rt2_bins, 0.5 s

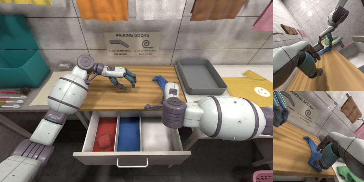R 640 -173 884, 42 -13 -90, 86 -28 44, 37, tips 21 28 153, 30 86 155, 6 86 154. L 708 47 899, 0 -50 -87, 0 87 -50, 36, tips 21 -30 153, 30 -86 154, 6 -86 154. Base. Head 0 48. Camera 208 0 1408, 67 0 -74, 0 -100 0

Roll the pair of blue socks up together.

0 135 126 126 128 128 128 177 128 129 128 128 128 128 128 128 128 128 128 128 128 128 128 178 128 128 128 128 128 128 128 128 128 128 128 128 128 128
